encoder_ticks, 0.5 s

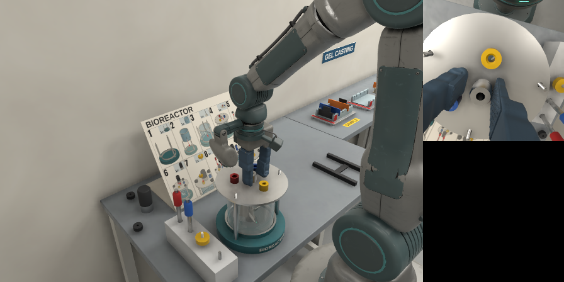R joints 4 0 133 0 47 1, 370 -23 185, 0 0 -100, 8 100 0, 36. Torso joints 149. Base. Camera -100 491 698, 67 -56 -49, -66 -75 -4
2091,2045,3566,2048,2578,2058,36,149,0,0,2048

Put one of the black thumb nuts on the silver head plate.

2102,2024,3473,2048,2693,2015,36,149,0,0,2048
